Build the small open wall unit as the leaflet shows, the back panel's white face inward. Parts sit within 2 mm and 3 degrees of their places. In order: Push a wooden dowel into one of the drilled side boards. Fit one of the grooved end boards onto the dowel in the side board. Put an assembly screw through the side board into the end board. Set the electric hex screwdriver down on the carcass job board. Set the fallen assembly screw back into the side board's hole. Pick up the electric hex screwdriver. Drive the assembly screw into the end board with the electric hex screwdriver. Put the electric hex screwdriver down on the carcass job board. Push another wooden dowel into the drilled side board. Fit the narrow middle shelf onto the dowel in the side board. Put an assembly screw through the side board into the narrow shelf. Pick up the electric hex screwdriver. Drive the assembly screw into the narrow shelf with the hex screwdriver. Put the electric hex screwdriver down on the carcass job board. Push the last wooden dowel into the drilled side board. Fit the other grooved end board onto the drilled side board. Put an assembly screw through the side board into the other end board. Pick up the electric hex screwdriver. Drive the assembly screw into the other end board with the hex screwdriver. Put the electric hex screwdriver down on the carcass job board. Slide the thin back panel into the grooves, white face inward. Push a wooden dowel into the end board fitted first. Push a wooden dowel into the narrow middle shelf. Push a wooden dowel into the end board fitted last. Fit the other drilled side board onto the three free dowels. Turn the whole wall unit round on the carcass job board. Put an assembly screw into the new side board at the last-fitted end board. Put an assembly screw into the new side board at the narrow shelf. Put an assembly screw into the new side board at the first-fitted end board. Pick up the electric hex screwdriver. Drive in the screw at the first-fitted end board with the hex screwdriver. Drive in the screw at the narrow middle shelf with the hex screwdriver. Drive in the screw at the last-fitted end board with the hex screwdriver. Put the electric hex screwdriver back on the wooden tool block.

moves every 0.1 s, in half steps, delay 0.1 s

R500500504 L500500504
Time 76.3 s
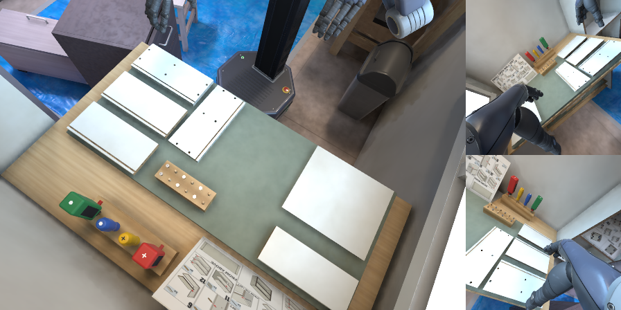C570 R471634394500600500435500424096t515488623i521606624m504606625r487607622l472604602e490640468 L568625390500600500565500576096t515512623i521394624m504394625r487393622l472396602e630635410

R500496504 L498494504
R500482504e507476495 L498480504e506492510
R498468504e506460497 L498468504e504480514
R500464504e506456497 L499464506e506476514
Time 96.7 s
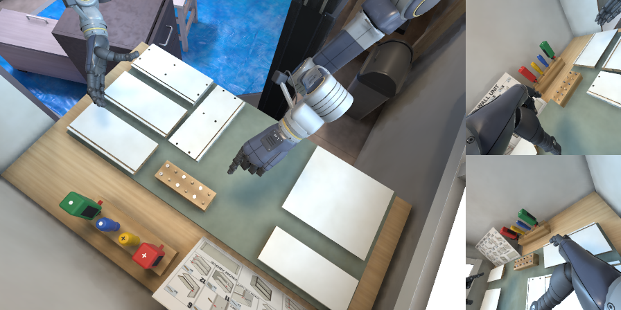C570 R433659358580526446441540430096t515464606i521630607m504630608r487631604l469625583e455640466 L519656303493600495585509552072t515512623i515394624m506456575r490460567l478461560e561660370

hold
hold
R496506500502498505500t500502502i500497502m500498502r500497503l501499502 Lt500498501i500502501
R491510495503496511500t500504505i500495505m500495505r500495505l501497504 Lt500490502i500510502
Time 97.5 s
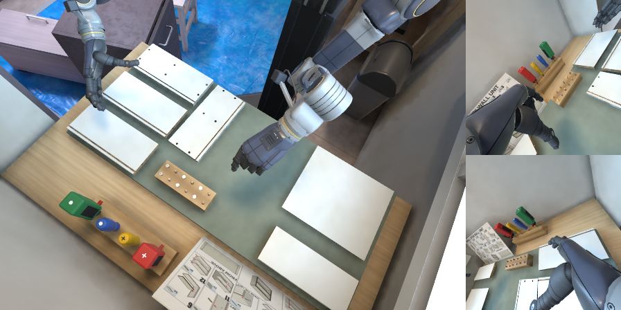C570 R431664355577542452438534429096t515469612i521624612m504624614r487624610l471620589e451637463 L519656304493600495585509552050t515498627i515409626m506456575r490460567l478461560e561660370

R486530479512492533500e474474480 Lt500499497i501512482
R485530481512490533500t500506503i500495503m500496501r500499501 Lt500495493i501510485
R485528481512490533500t500500499i500499500m500499500 Lt500490485i501509493
R486530479512492533500t500504502i500497502m500498501 Lt500490484i501510499
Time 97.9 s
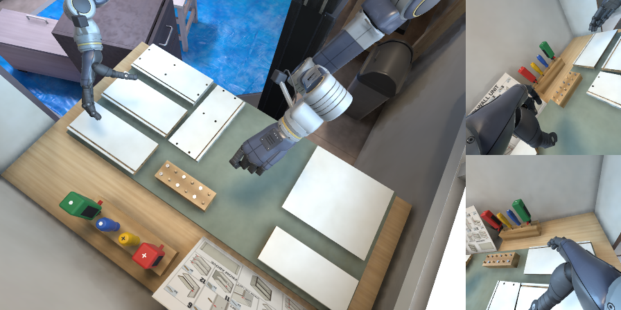C570 R427671350567564462436524427096t515473614i521620615m504620616r488622611l471618591e447633458 L519656304493600495585509552037t516492621i516423608m506456575r490460567l478461560e561660370

R485530481512492533500t500513506i500493503m500496501 Lt501490489i501511500
R485530481512492533500t500523510i500487505m500493502 Lt501490495i500505500
R486530479512492533500t500495497i500504498m500503499e481474472 Lt501490499i500503500
R488530480512492533500e480472469 Lt500495499i500503499r500500499
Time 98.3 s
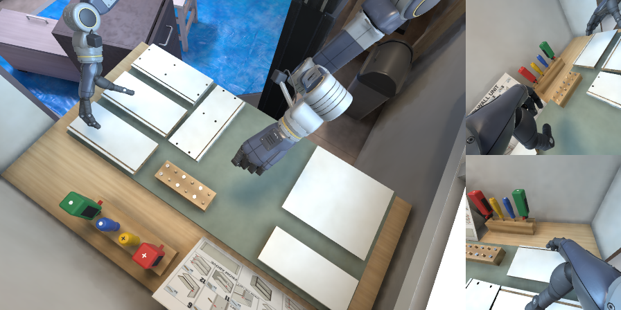C570 R424678346550582473436514424096t515489621i521610619m504616617r488622612l471618591e443629452 L519656304493600495585509552018t517478607i517434608m506456574r490460567l478461560e561660370

R487530482512492533500 Lt500493497i502512495m500500498r500500497l501500498
R487530482512492533500 Lt500499500i500501500m501500500r500500499l501500500
R488532480512492533500 Lt501498500m500500501r500500501
R486532479512490533500 Lt501499501m500500501l500500501
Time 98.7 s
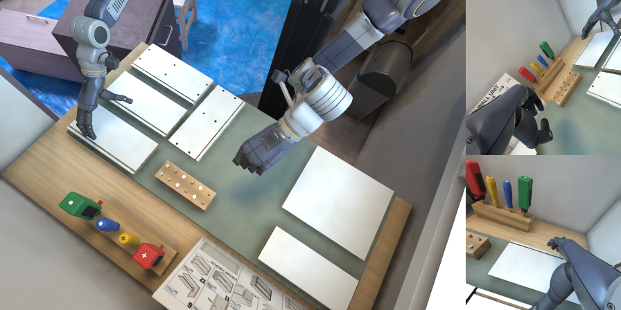C570 R421685341528595484439504421096t515474615i521621615m504622615r488622612l471618591e441625446 L519656304493600495585509552009t517472606i518439607m507457574r490460565l479461559e562660370

R488530480511492531500
R489528483510494528500e495488459 Li500499500
R492522489507494522500e496490469
R494514495504496514500
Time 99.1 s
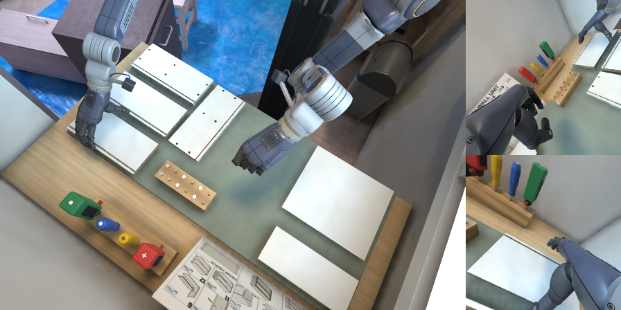C570 R418691337507599492443498418096t515474615i521621614m504622615r488622612l471618591e440624439 L519656304493600495585509552010t518470606i518436608m506457574r490460566l479461560e562660370

hold
R497504501501500503500
hold
hold
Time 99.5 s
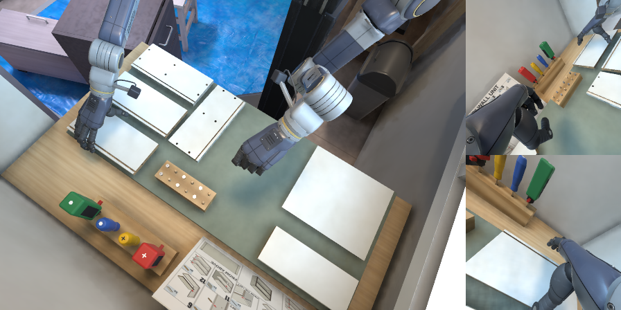C570 R417692336502600494445496417096t515474615i521621614m504622615r488622612l471618591e440624438 L519656304493600495585509552010t518470606i518435608m506457574r490460566l479461560e562660370

hold
L496500503
R498500504 L488496501499502502500
L478490500498504504500e500498487
L467486498495506504500e502498479
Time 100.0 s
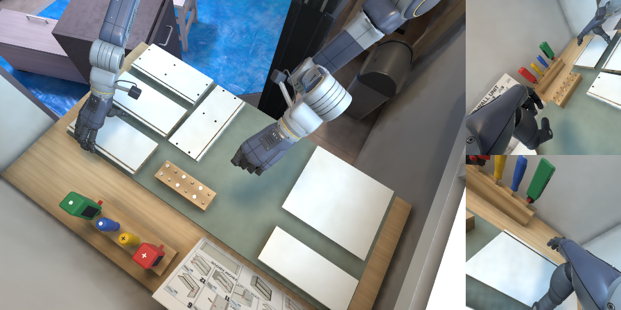C570 R417692336502600494444496417096t515474615i521621614m504622615r488622612l471618591e440624438 L517655303492600495586510551010t518470606i518435608m506457574r490460566l479461560e561659369

L458484498495508506500e502496474
L449480498495510509500e504494471
L442476499495510509500e504492466
L437476499495512509500e507492461
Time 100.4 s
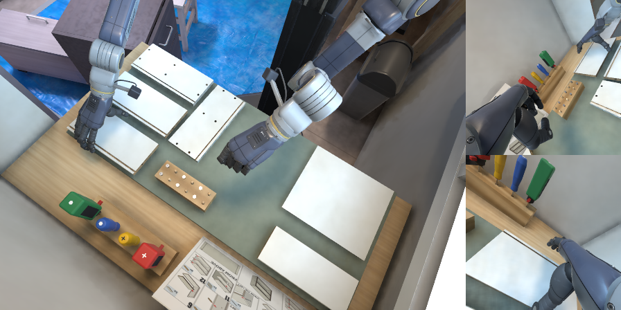C570 R417692336502600494444496417096t515474615i521621614m504622615r488622612l471618591e440624438 L509651302487599493588515546010t518470606i518435608m506457574r490460566l479461560e561658365

L436480500495512509500e511492458
L436484502494512508500e513490455
L439490504495512504500e517490450
L444498502498512504500e521486448
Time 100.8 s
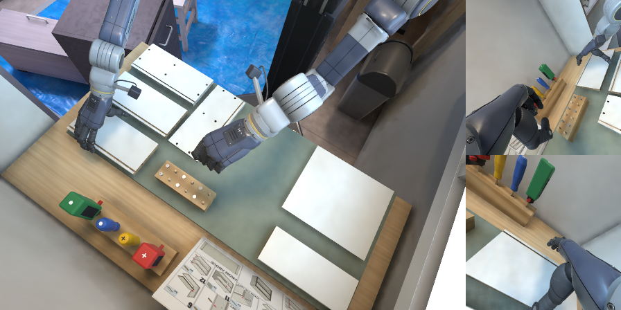C570 R417692336502600494444496417096t515474615i521621614m504622615r488622612l471618591e440624438 L493646301481598490591522535010t518470606i518435608m506457574r490460566l479461560e562655353

L450508501499510502500e525486448
L457518496501508498500e530484448
L468530492502504496500e533484450
L477540488503502495500e539484453
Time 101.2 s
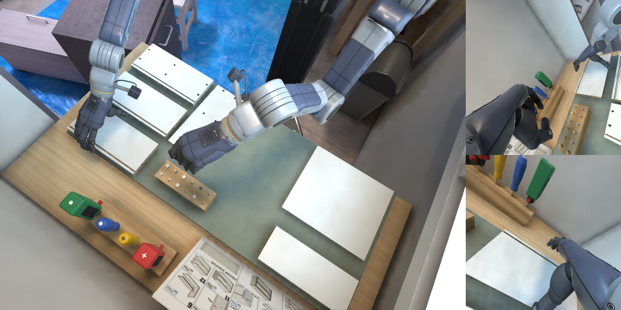C570 R417692336502600494444496417096t515474615i521621614m504622615r488622612l471618591e440624438 L482649300481598491593521529010t518470606i518435608m506457574r490460566l479461560e567651342

L488548485504500493500e540484453
L500554478505496491500e541484456
L510558473506494489500e543484462
L518558471506494489500e540484467
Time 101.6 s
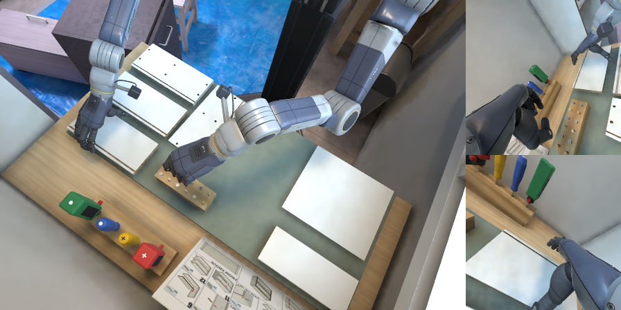C570 R417692336502600494444496417096t515474615i521621614m504622615r488622612l471618591e440624438 L481660295488599495594513531010t518470606i518435608m506457574r490460566l479461560e575646333

L523556469506492489500e540486471
L527552471505490491500e538488475
L526544473505492491500e535490480
L526538477504492493500e529492484
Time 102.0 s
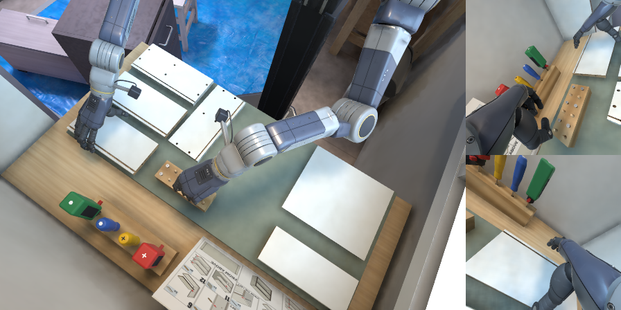C570 R417692336502600494444496417096t515474615i521621614m504622615r488622612l471618591e440624438 L487672288496600499593504537010t518470606i518435608m506457574r490460566l479461560e581643327

L520528483501494494500e526494489
L514518491500496496500e520496492
L506508497
hold
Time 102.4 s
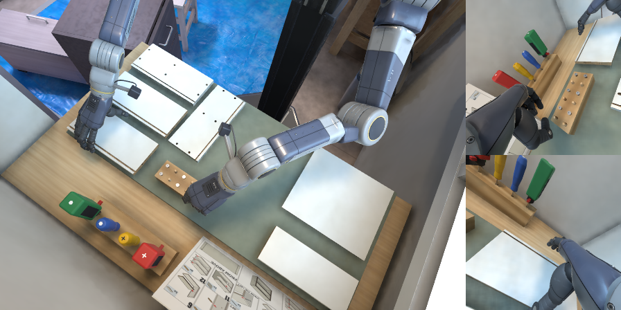C570 R417692336502600494444496417096t515474615i521621614m504622615r488622612l471618591e440624438 L491677285500600500591500541010t518470606i518435608m506457574r490460566l479461560e584641325

hold
hold
L496512503
L493524501
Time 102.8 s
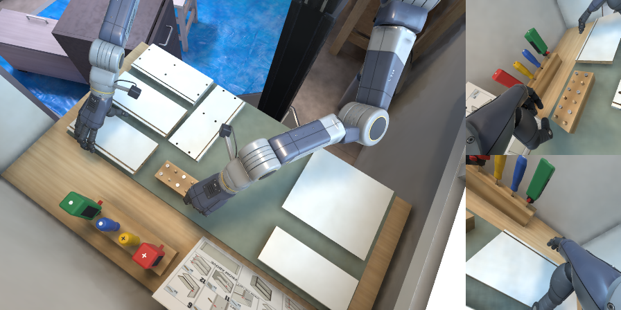C570 R417692336502600494444496417096t515474615i521621614m504622615r488622612l471618591e440624438 L491678284500600500591500541010t518470606i518435608m506457574r490460566l479461560e583642326

L492534498
L490536497
L492534498
L494526499
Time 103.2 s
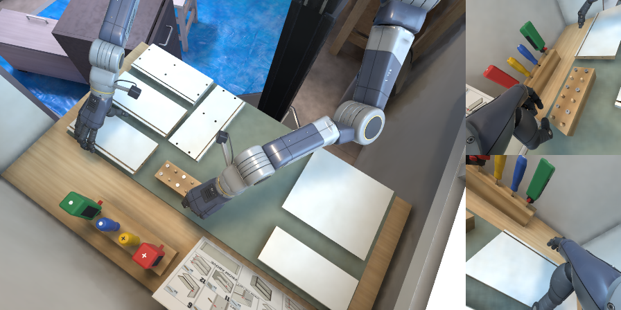C570 R417692336502600494444496417096t515474615i521621614m504622615r488622612l471618591e440624438 L490686283500600500591500541010t518470606i518435608m506457574r490460566l479461560e582643327

L496514503
hold
hold
hold
hold
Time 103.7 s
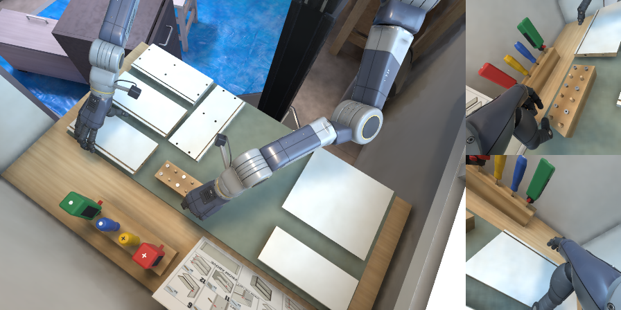C570 R417692336502600494444496417096t515474615i521621614m504622615r488622612l471618591e440624438 L489687283500600500591500541010t518470606i518435608m506457574r490460566l479461560e581643327

L500512500
L500524500
L501530503
L501530503500498500500
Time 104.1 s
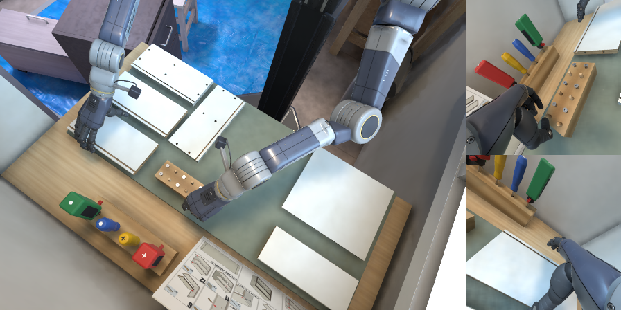C570 R417692336502600494444496417096t515474615i521621614m504622615r488622612l471618591e440624438 L489692283500600500591500541010t518470606i518435608m506457574r490460566l479461560e581644328

L499522502
L499514502
hold
hold
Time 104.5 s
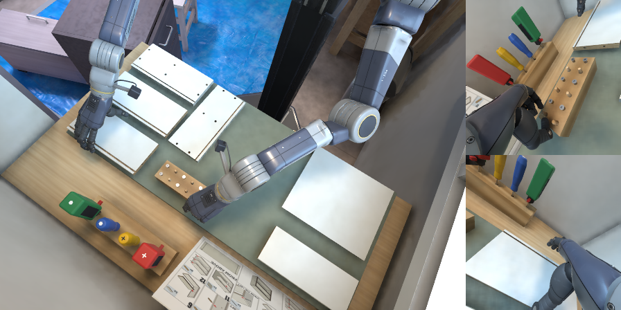C570 R417692336502600494444496417096t515474615i521621614m504622615r488622612l471618591e440624438 L490695282500600500591500542010t518470606i518435608m506457574r490460566l479461560e581645329

hold
L500502504t500495500i501505500
hold
Li500505500
L499500502i500505500
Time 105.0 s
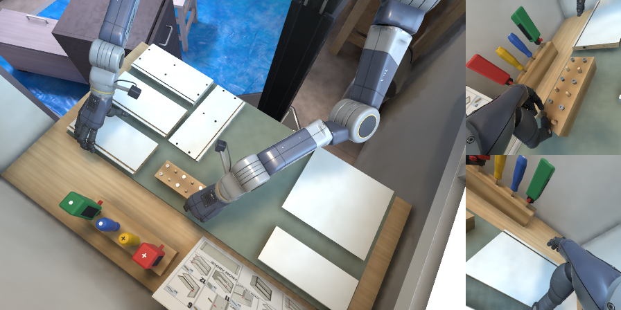C570 R417692336502600494444496417096t515474615i521621614m504622615r488622612l471618591e440624438 L490695283500600500591500542003t518466606i519440608m506457574r490460566l479461560e581645329

Lt500499500i500505500
Lt500498500i501505500
Lt500497500i501505500
Lt500501499i500501499
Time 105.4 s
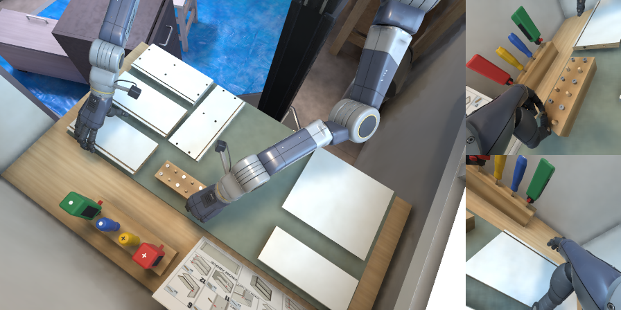C570 R417692336502600494444496417096t515474615i521621614m504622615r488622612l471618591e440624438 L490695283500600500591500542000t518465607i519445608m506457574r490460566l479461560e581645329

Lt500498498i500503498m500500498r500500498l500500498
Li500503497m500500497r500500497
Lt501496498m500500497r500500497l501500497
Li501504499m500500497r500500497
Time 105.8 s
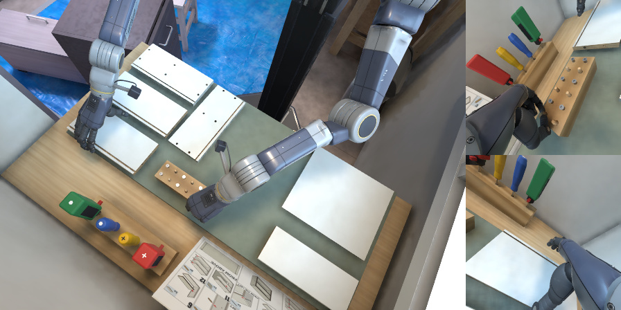C570 R417692336502600494444496417096t515474615i521621614m504622615r488622612l471618591e440624438 L490695282500600500591500542000t517465606i519446608m507456572r490460565l479461558e581645329

Lm500500497r500500497l501499497
Lt500497499m500500497r500500497
Lm500500497r500500497l500500498
Li500503498m500500497r500499498l500500498
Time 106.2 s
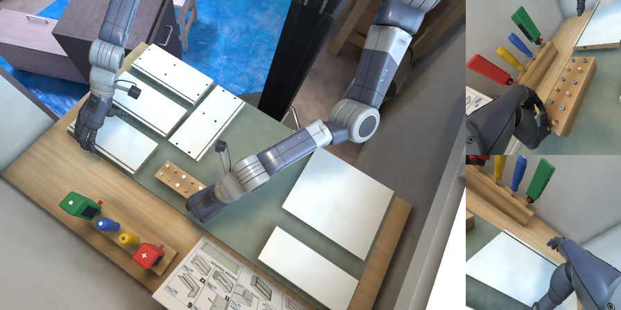C570 R417692336502600494444496417096t515474615i521621614m504622615r488622612l471618591e440624438 L489695282500600500591500542000t518464606i519446608m507456568r490460560l479460555e581645329

hold
Lm500499498r499499499l500499499
L501502503
Lt501497499r499499499l500499499
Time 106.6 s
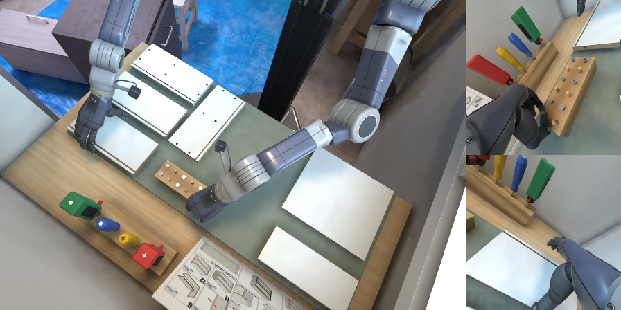C570 R417692336502600494444496417096t515474615i521621614m504622615r488622612l471618591e440624438 L490695282500600500591500542000t517464606i519446608m507456565r490459559l479460553e581645329

hold
hold
hold
L500498504
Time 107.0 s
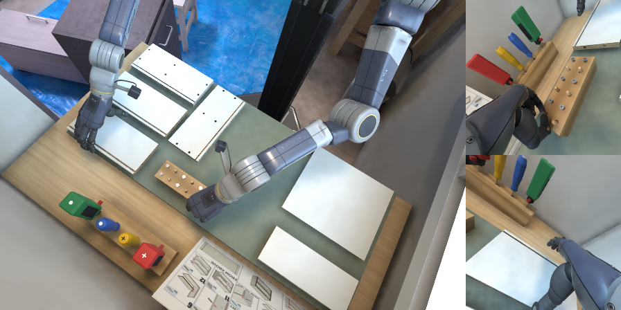C570 R417692336502600494444496417096t515474615i521621614m504622615r488622612l471618591e440624438 L490695282500600500591500542000t518464606i519446608m507455565r490458558l478459552e581645329

L500494504
L500488504
L499482502
L499478502
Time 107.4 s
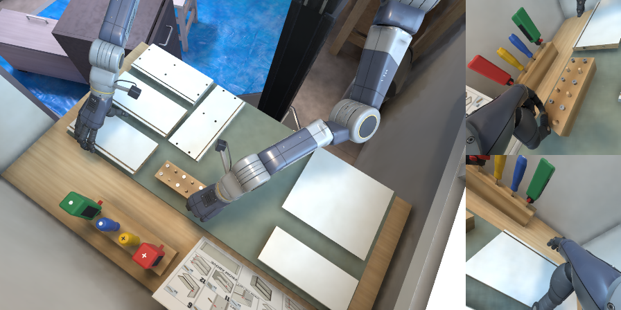C570 R417692336502600494444496417096t515474615i521621614m504622615r488622612l471618591e440624438 L490694283500600500591500542000t518464606i519446608m507455565r490458558l478459552e581645329

L500476504
L496476516
L490478531
L481486558499500502500e514512507
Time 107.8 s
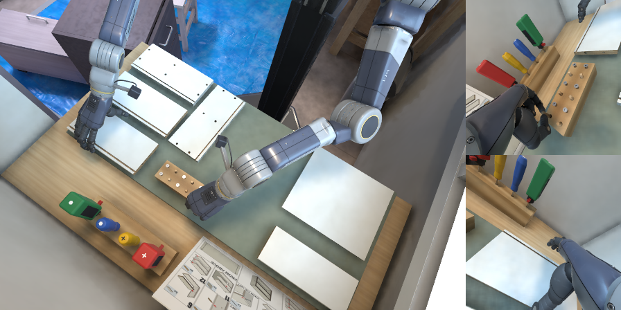C570 R417692336502600494444496417096t515474615i521621614m504622615r488622612l471618591e440624438 L489688285500600500591500542000t518464606i519446608m507455565r490458558l478459552e582644329

L475494582498500504500
L471498598496500503500
L467500605
L467504605499500502500t500496499i501504498r500499499
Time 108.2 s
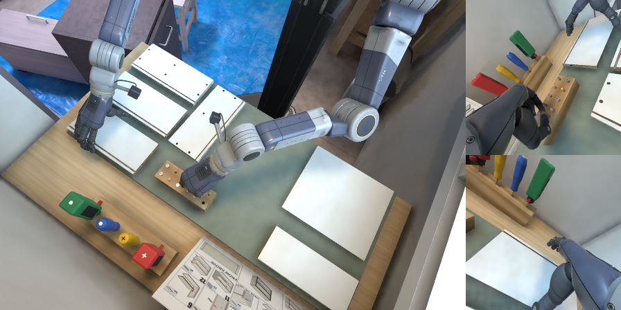C570 R417692336502600494444496417096t515474615i521621614m504622615r488622612l471618591e440624438 L483686303498600498591503542000t518464606i519446608m507455565r490458558l478459552e581649334

L469508597498500504500
L476524580
L483538559499502502500
L489540533e511514513
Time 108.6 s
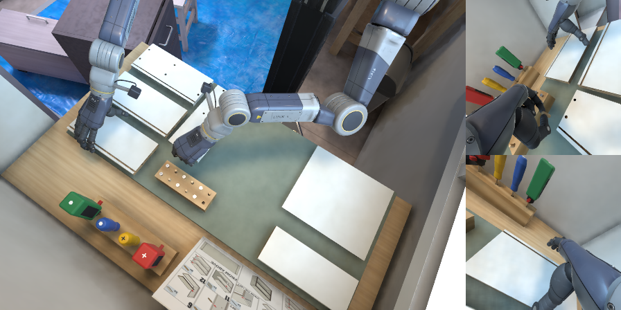C570 R417692336502600494444496417096t515474615i521621614m504622615r488622612l471618591e440624438 L477690322496600497591505542000t518464606i519446608m507455565r490458557l478459552e579654340

L495534513e514508507
R499502502 L498522504e513506505
hold
hold
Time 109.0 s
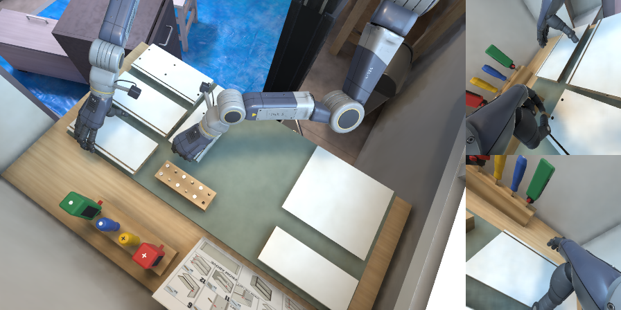C570 R417692336502600494444496417096t515474615i521621614m504622615r488622612l471618591e440624438 L476696324496600497591505541000t518464606i519446608m507455565r490458557l478459552e579654341

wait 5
L497502501
hold
hold
hold
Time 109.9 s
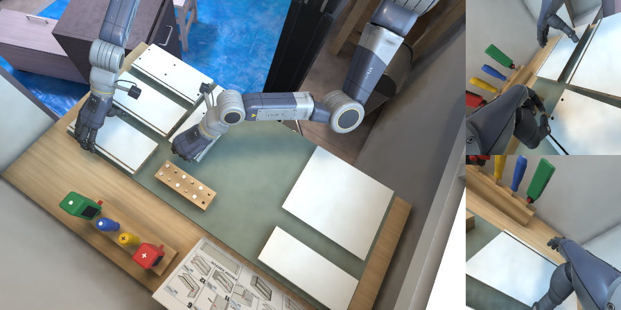C570 R417692336502600494444496417096t515474615i521621614m504622615r488622612l471618591e440624438 L476696324496600497591505541000t518464606i519446608m507455565r490458557l478459552e579654341

L501506503503500499500
L501510503506500497500
L499512502
L498510504503500499500
hold
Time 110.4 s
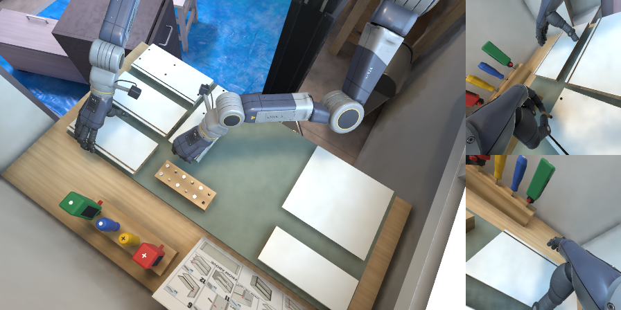C570 R417692336502600494444496417096t515474615i521621614m504622615r488622612l471618591e440624438 L476698324497600500591503541000t518464606i519446608m507455565r490458557l478459552e578654341

hold
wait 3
L499502502
L499504502
L499506502
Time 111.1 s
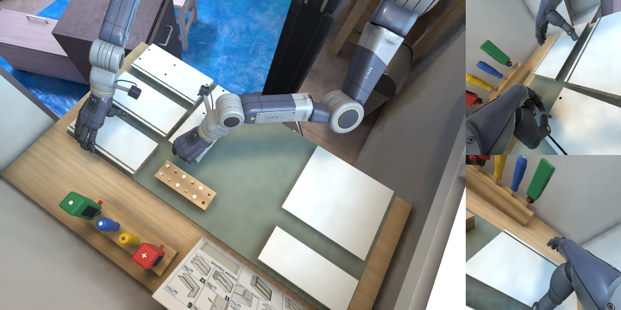C570 R417692336502600494444496417096t515474615i521621614m504622615r488622612l471618591e440624438 L476698324497600501591502541000t518464606i519446608m507455565r490458557l478459552e578654341

L499508502
L499508502
L499508502
hold
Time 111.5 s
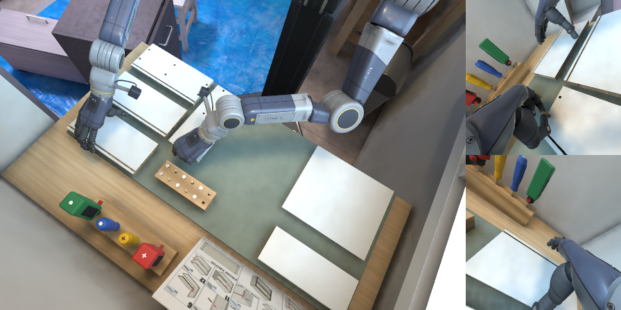C570 R417692336502600494444496417096t515474615i521621614m504622615r488622612l471618591e440624438 L477699324497600501591502541000t517464606i519446608m507455565r490458557l478459552e578654341

hold
Lt502497499
Lt501499499i500502499m500500501r500500501l500500501
Lm500501502r500501502
Lt501498499r500501502l501501502
Lm500500502
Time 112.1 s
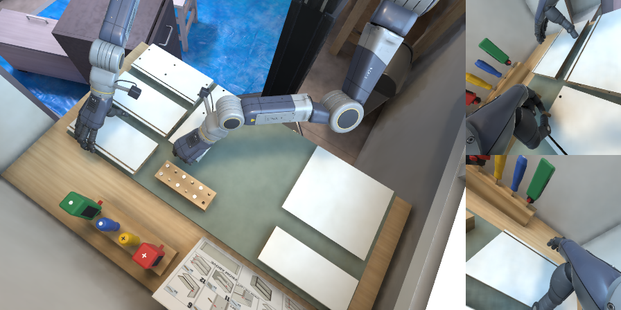C570 R417692336502600494444496417096t515474615i521621614m504622615r488622612l471618591e440624438 L477700324497600501591502541000t518464606i519446608m507456566r490458559l478459553e578654341

hold
hold
L498504504t499498499i500502499r500500501
L498508504
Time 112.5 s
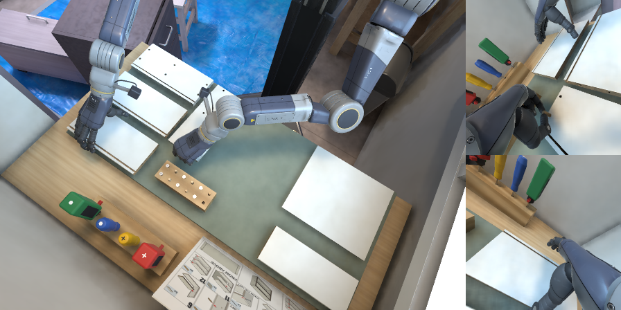C570 R417692336502600494444496417096t515474615i521621614m504622615r488622612l471618591e440624438 L477700324497600501591502541000t518464606i519446608m507456567r490459560l479460554e578654341

L500510504
L500510504
Lt501499500
Li500502499
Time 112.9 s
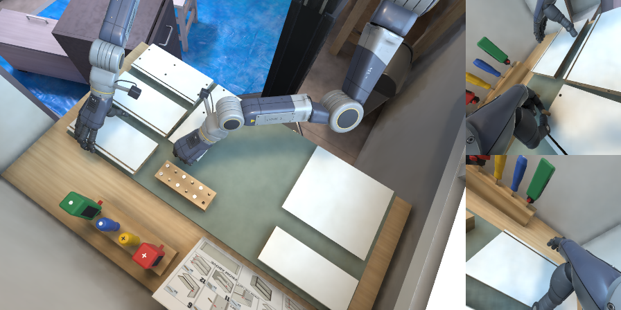C570 R417692336502600494444496417096t515474615i521621614m504622615r488622612l471618591e440624438 L477701324497600501591502541000t517463605i519447607m507456567r490459560l479460554e578655341

hold
Lt500499500
Li500502500
hold
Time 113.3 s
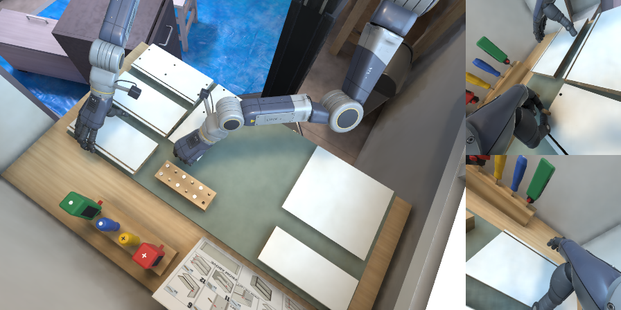C570 R417692336502600494444496417096t515474615i521621614m504622615r488622612l471618591e440624438 L477701324497600501591502541000t518462606i519448607m507456567r490459560l479460554e578655341

hold
Lt500499500i500502499
hold
Lt500499500
